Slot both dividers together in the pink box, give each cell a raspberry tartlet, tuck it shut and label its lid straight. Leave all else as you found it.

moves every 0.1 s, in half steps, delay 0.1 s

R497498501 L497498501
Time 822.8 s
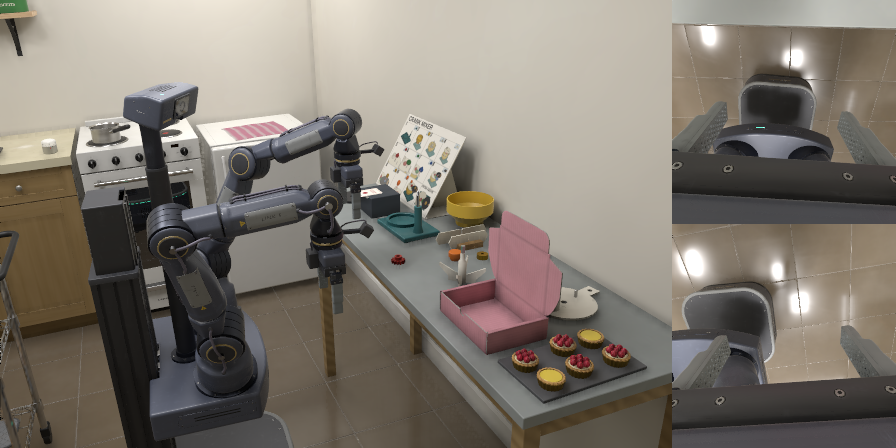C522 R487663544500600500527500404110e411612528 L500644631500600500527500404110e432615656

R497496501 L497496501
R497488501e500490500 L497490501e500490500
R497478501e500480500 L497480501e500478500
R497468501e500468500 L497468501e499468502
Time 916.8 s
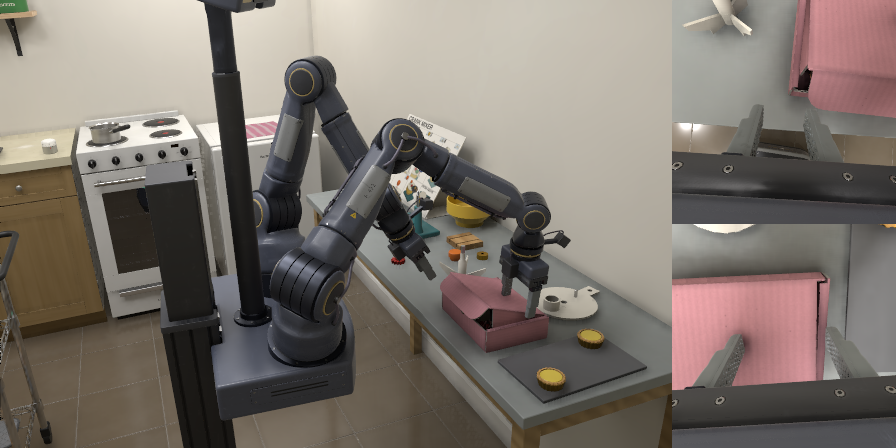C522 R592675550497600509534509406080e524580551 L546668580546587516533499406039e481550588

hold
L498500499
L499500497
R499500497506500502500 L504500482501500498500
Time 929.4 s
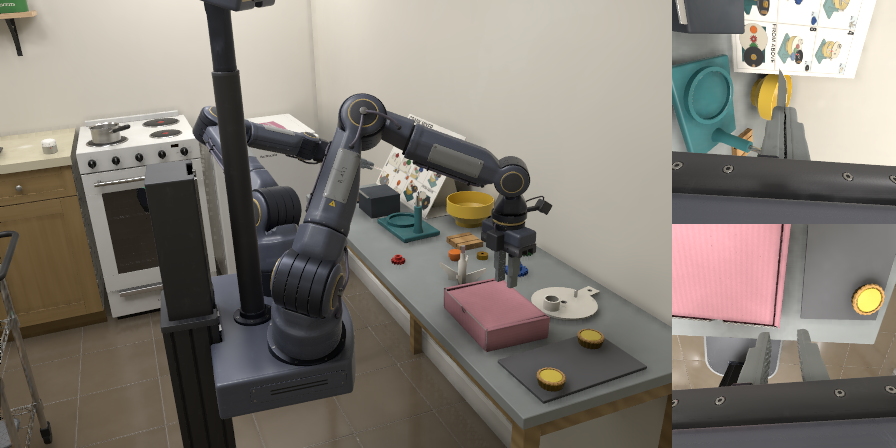C522 R580652535501600499547498412025e507566549 L522640716586541529539409513000e410588658

L558470405
L560474404499502502500
L560480406
L563484403
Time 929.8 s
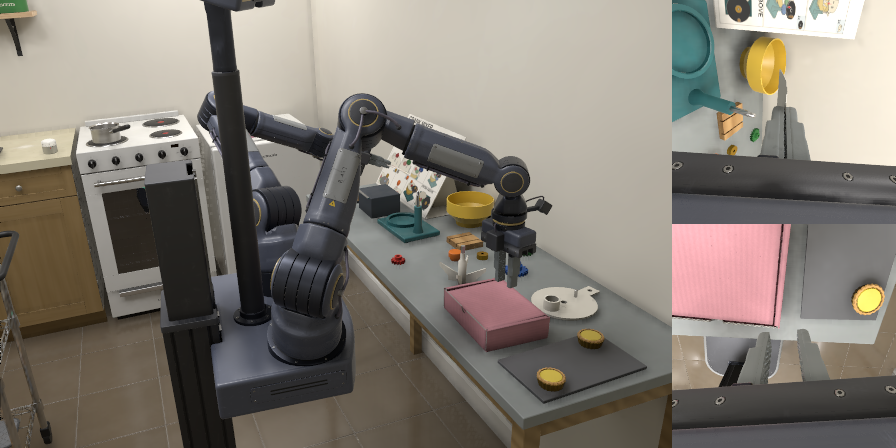C522 R580652535501600499547498412025e507566549 L534634697586542529540409513000e416578654

L563492403500502500500
L560496404
L560502404499500502500
L559506403499500502500
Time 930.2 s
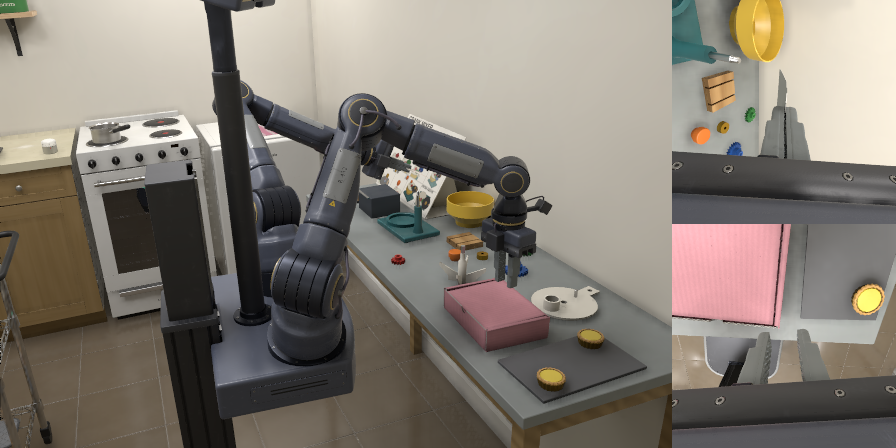C522 R580652535501600499547498412025e507566549 L547633677586542528540409513000e428571654

L558512399499502502500
L555516400
L553520400499502502500
L550524396
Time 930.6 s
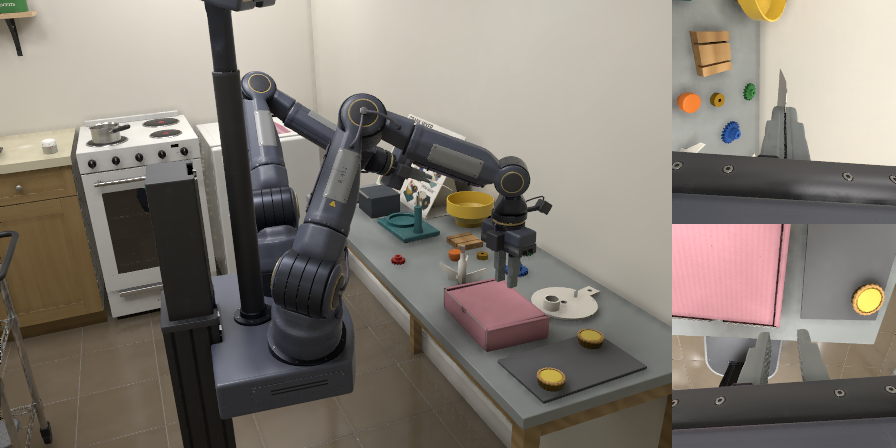C522 R580652535501600499547498412025e507566549 L559635658586544527541410513000e444568656

L546526397
L543528394499502502500
L536530396
L531532390e622554506
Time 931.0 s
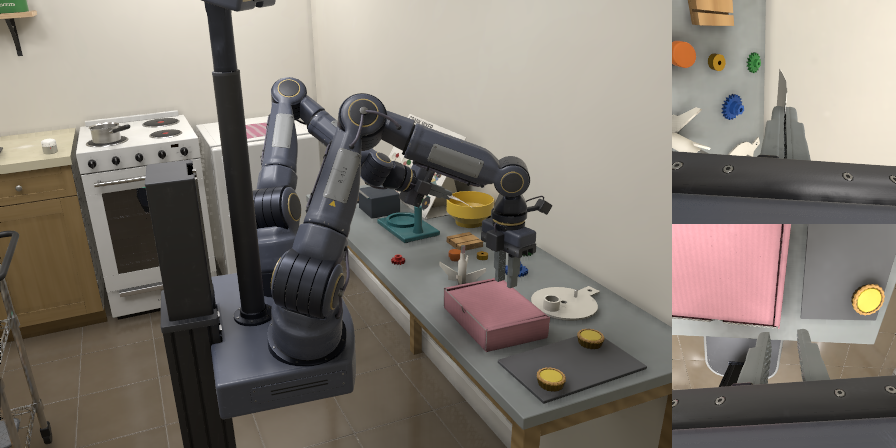C522 R580652535501600499547498412025e507566549 L569641637585545527543411514000e465575661

L524532392e623556491
L520532391499502502500e622552474
L517532390e619548458
L513530389e615546445
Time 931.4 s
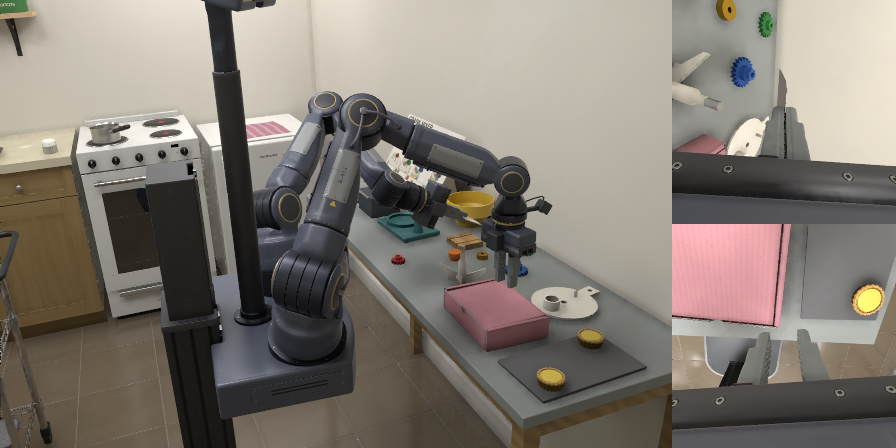C522 R580652535501600499547498412025e507566549 L575648615585546526544411513000e490585660

L507530387e608544432
L502526389e599540423
L500526389e590540416
L500526389e581536406
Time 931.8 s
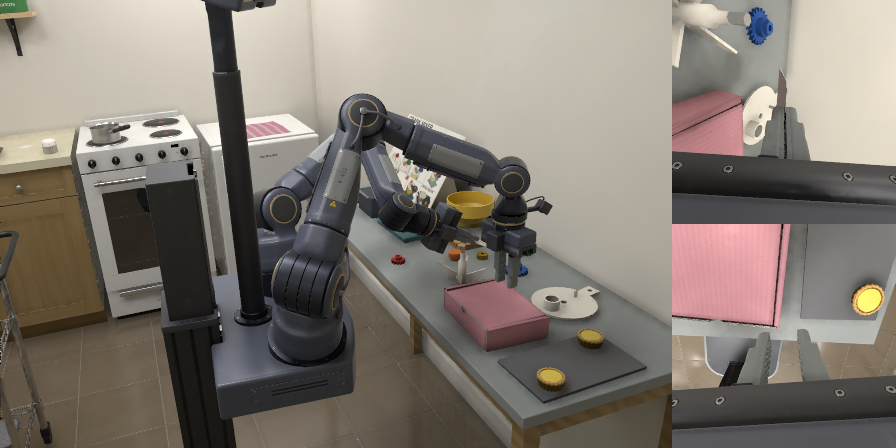C522 R580652534501600499547498412025e507566549 L577655592585546526544411513000e513594646

L500524391499502502500e567536404
L498522390e559536403
L497516413e541530419
L499512439500500500500e525520441
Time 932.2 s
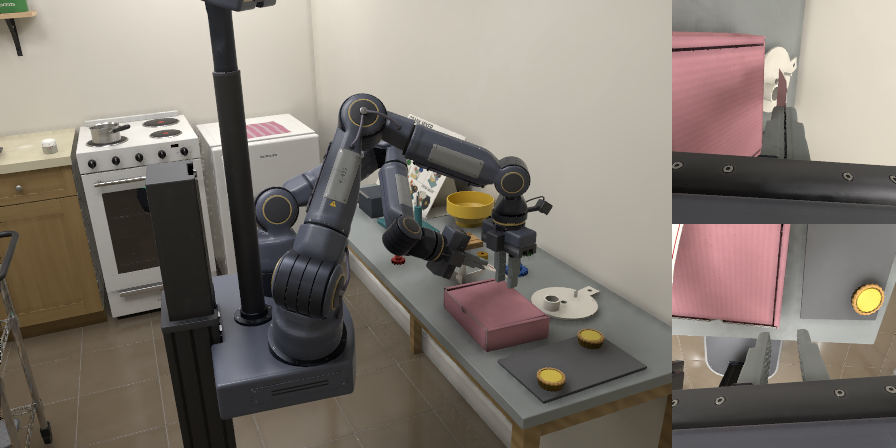C522 R580652534501600499547498412025e507566549 L578660569585547525545412513000e528602626

L499506470e512510470
Le504504489
L498498499
hold
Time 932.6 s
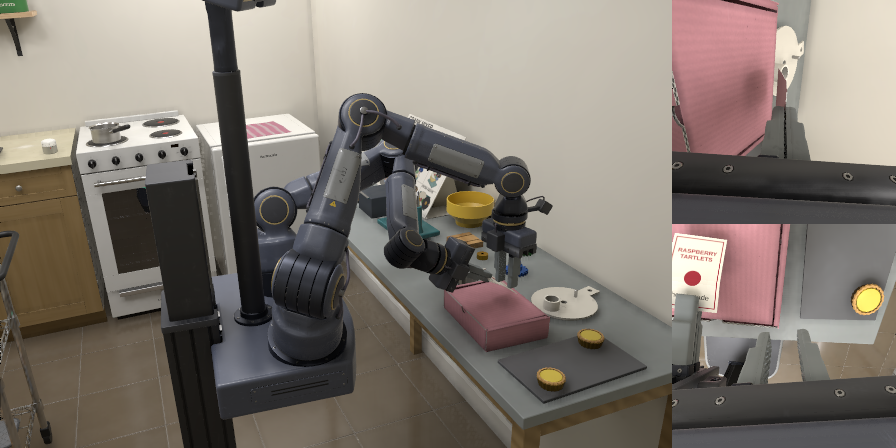C522 R580652534501600499547498412025e507566549 L577662561585547525545412513000e531604618

hold
hold
L497498501
hold
L499498502
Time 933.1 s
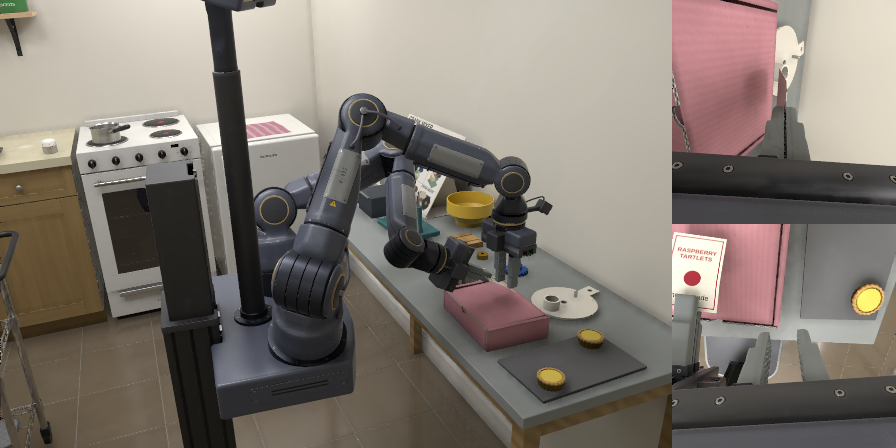C522 R580652534501600499547498412025e507566549 L577662561585547525545412513000e531604618

hold
hold
hold
R503508518500498500500 L499518502
R510518539500494500500 L499538502500502500500
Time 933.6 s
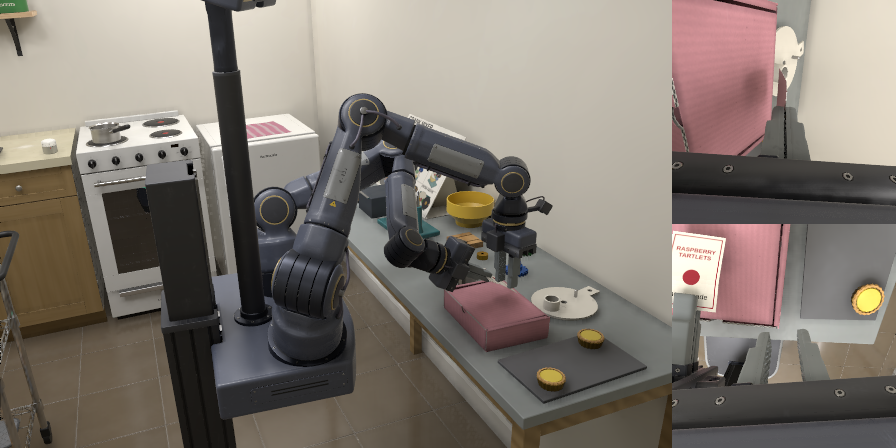C522 R580652534501600499547498412025e507566549 L578662562585547525545412513000e531604619

R519532565500490500500 L497550501
R526538582500488500500 L494550500498502499500
R528544589500488500500 L488544498
R526546588500488500500 L486534498e508530496
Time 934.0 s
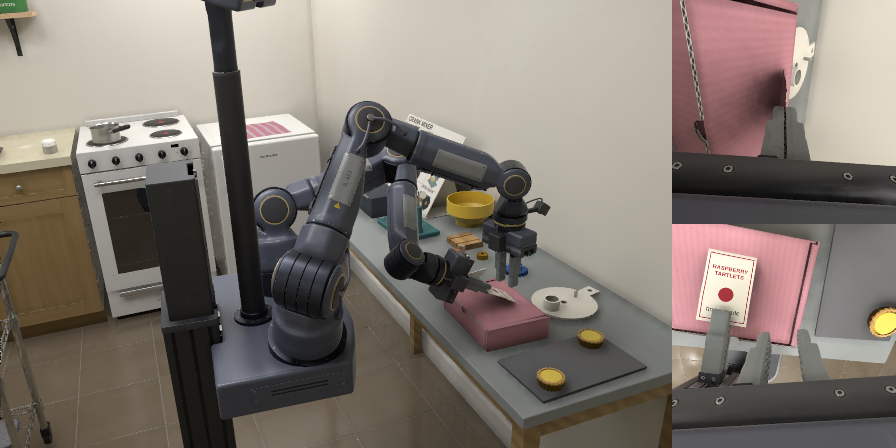C522 R584658546501600499553498415025e510572554 L577671562585547524545412513000e533609618

R523552579502490501500 L490518497
R520558563502492501500
R511564537
R503562511501498498500
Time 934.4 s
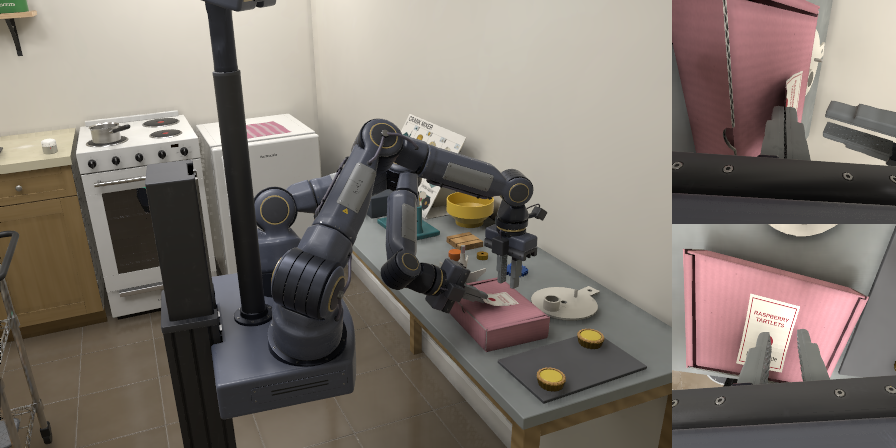C522 R589669563500600499559499419025e516583560 L576676562585547523545412513000e534613617

R498550499
R499534497
R499516497
hold
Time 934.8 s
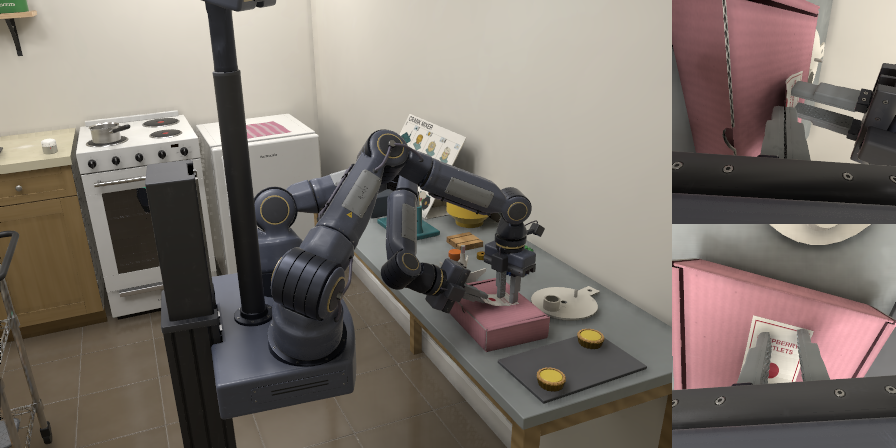C522 R590679565501600499560499420025e518588563 L576676562585547523545412513000e534613617

hold
L497498497500500500515
hold
hold
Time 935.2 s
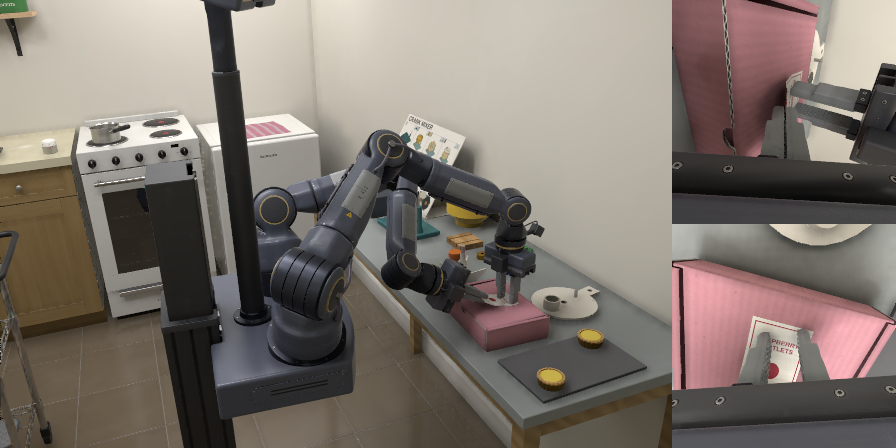C522 R590680565501600499560499420025e518588563 L576676562585547524545412513000e534613617

hold
hold
hold
hold
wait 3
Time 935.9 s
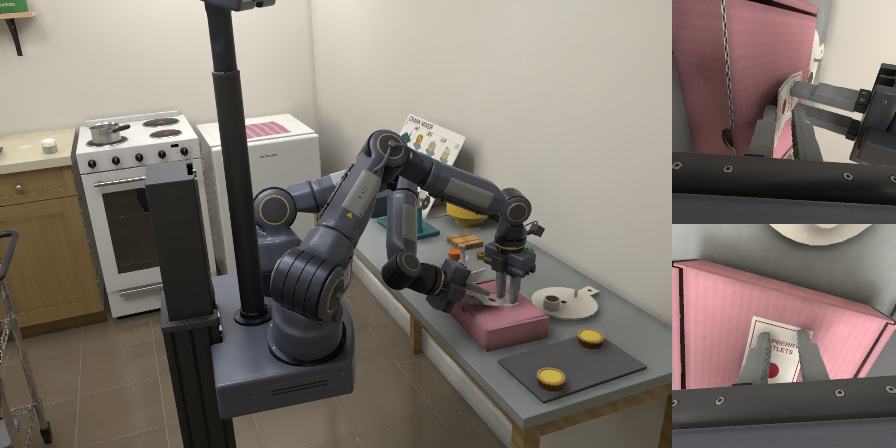C522 R590680565501600499560499420025e518588563 L576676562585547524545412513015e534613617

L490494497
L480488496
L467480491
L456476488
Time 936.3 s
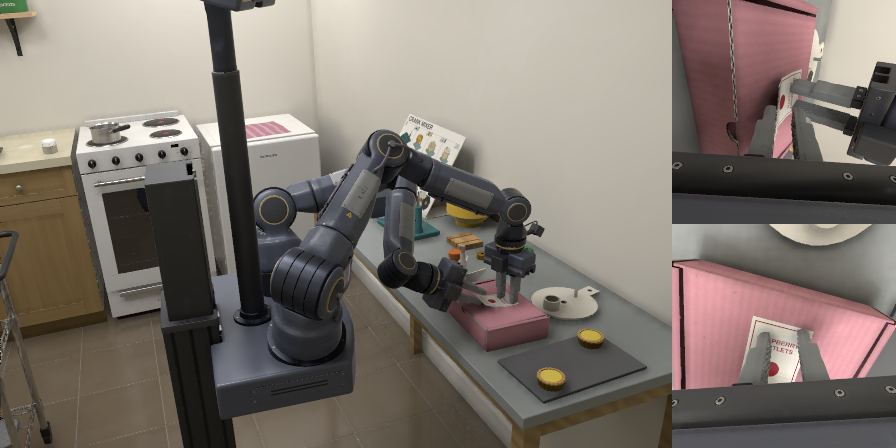C522 R590680565501600499560499420025e518588563 L573674561585547523545412513015e534613616

L448466498500500500540e495466490
L443452526500500500540e477422499
R498502499 L449444555500500500540e460398527
R498488499 L460444579500498500540e448414563
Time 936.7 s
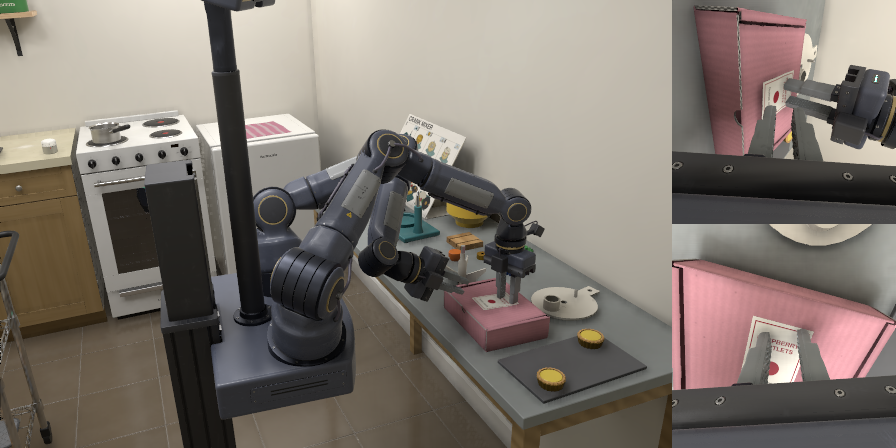C522 R590680565501600499560499420025e518588563 L562666563586547523545411513019e532604615

R483480494e487480494 L467444595500498500540e437432591
R454480485 L469444595500500500539e424438599
R445494482 L471452583e419444587
R468510490 L478464562e429456565
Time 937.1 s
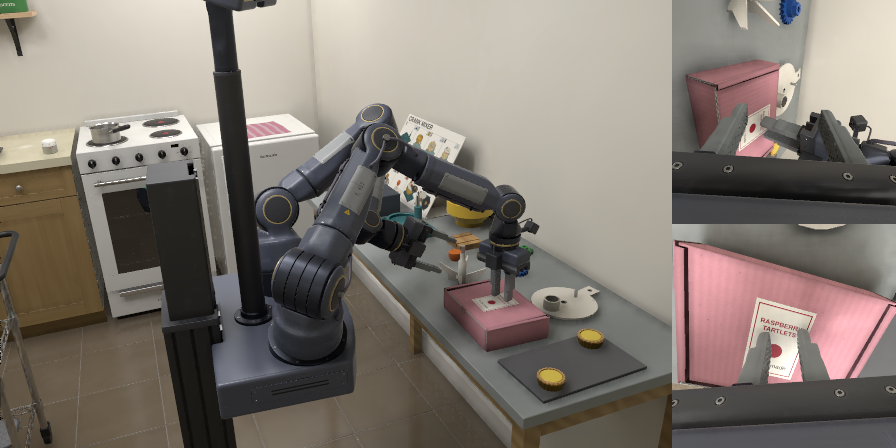C522 R584677563501600499560499420025e515584562 L556655582585547523545412514077e519588631

R493520496 L488478538e452474537
R501522498 Le478488516
R499514497
R499510497 L499500497
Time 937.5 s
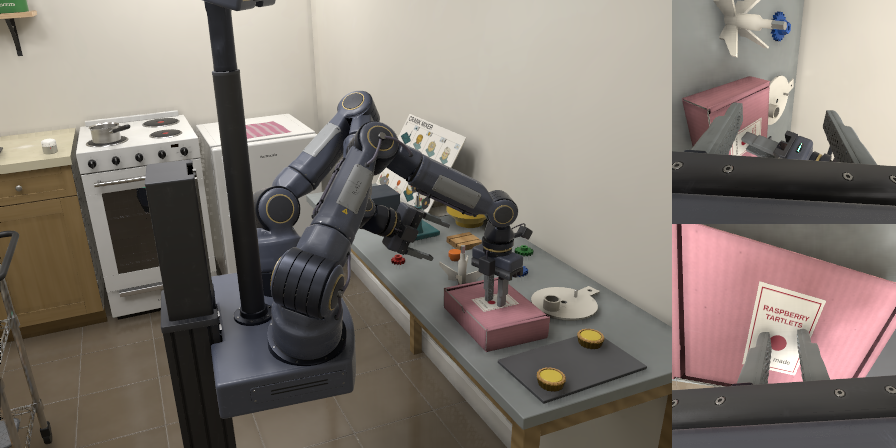C522 R582680562501600499560499420025e513584563 L554651589585547523545412513080e508581641

R499502497
R498486499
R483478494
R454480485
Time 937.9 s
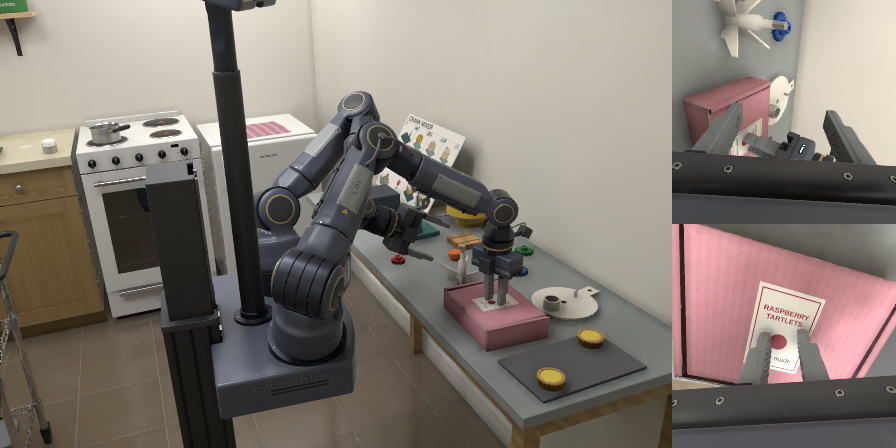C522 R582678562501600499560499420025e512584563 L554652589585547523545412513080e508582641

R449496483
R471512491
R493522496
R499522497
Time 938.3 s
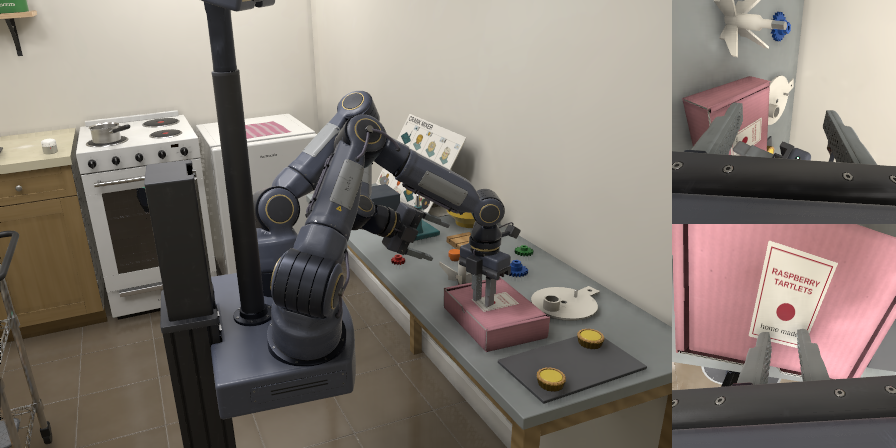C522 R575679560501600499560498420025e507580563 L554651589585547523545412513080e508581641

R499514497
hold
R499510497
hold
hold
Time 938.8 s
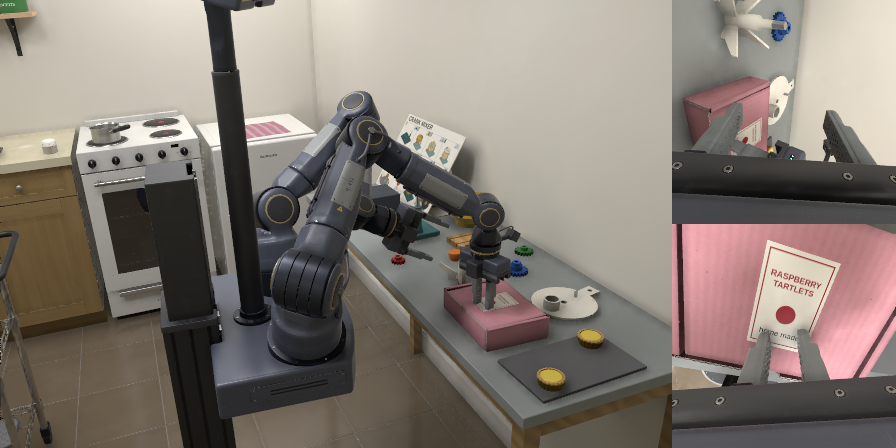C522 R575680560501600499560499420025e507581563 L554651589585547523545412513080e508582641

hold
hold
L501498498
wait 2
L499498497
hold
R499508497
R498494499
R499474497499500502540
R499440491500500500540
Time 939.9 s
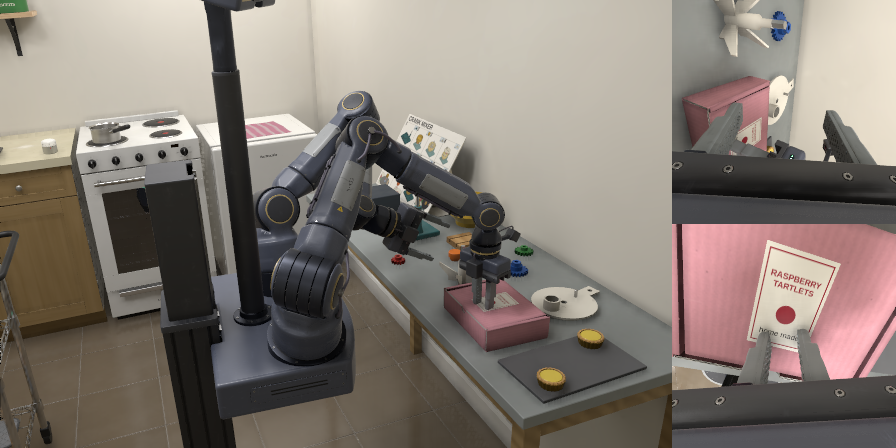C522 R575680560501600499560499420025e507581563 L554651589585547523545412513080e508582641

R499418485500500500540
R500410468500500500540
R500418454500500500540
R501422446500500500540e490456461
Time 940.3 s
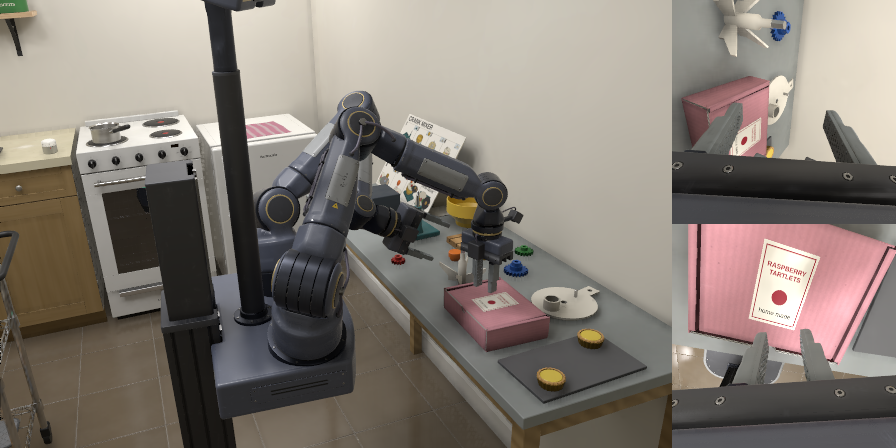C522 R575666557501600499560499420038e503574559 L554651589585547523545412513080e508581640

R500430448500500500527e493462462
R501442456e495472469
R499462470
R499480483
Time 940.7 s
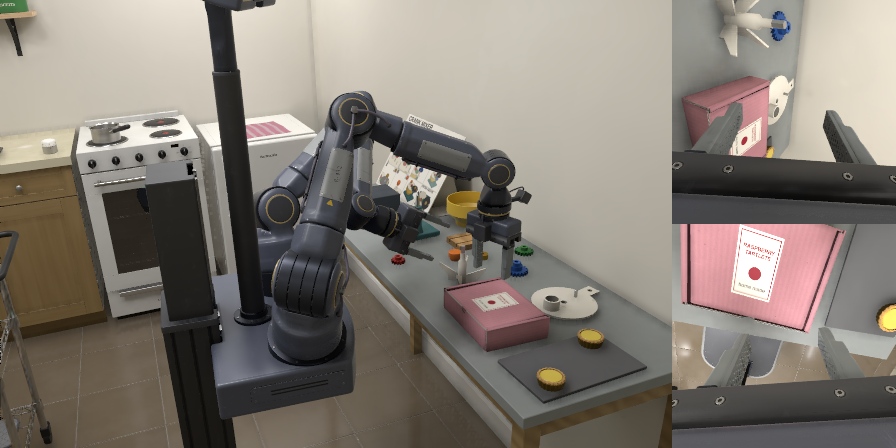C522 R575651547501600499560499420072e501566552 L554651589585547523545412513080e508581640

hold
hold
hold
hold
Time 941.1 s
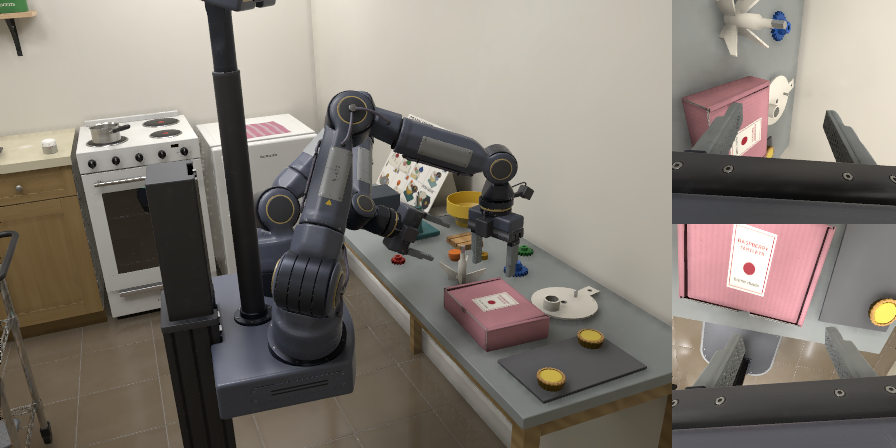C522 R575649545501600499560499420080e501565550 L554651589585547523545412513080e508581640

R498498499
hold
hold
hold
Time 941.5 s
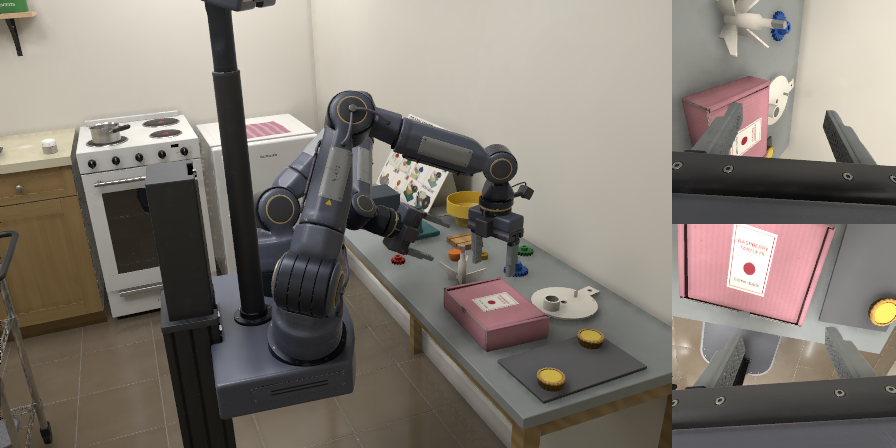C522 R575649545501600499560499420080e501565550 L554651589585547523545412513080e508581640

hold
hold
hold
hold
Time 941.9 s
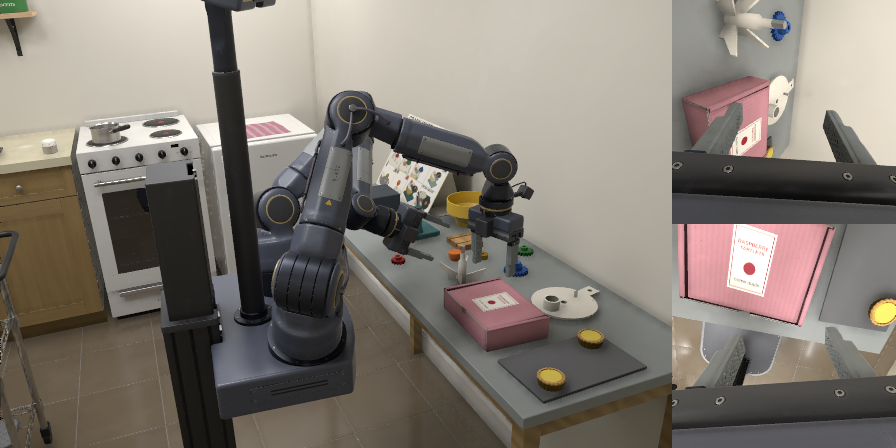C522 R575649545501600499560499420080e501565550 L554651589585547523545412513080e508581640

done
